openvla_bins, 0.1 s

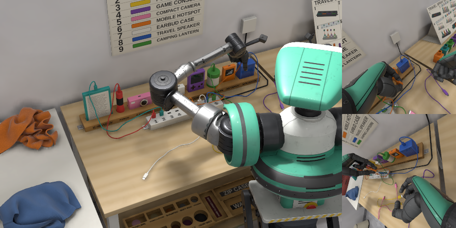R 438 -131 1903, -66 64 -39, -49 1 87, 13, tips 17 27 107, 17 67 108, 7 43 74, -10 40 66, -21 39 59. L 301 -189 1900, 32 69 65, 6 66 -74, 0, tips 11 -42 123, 16 -59 126, 7 -46 63, -10 -43 56, -22 -42 51. Base. Camera 1324, 1 -74 -67

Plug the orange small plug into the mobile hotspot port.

128 129 129 116 130 131 35 128 128 128 128 128 128 128 128 128 128 128 128 128 128 128 131 135 123 127 149 131 0 128 128 128 128 128 128 128 128 128 128 128 128 128 128 128 128 128 128
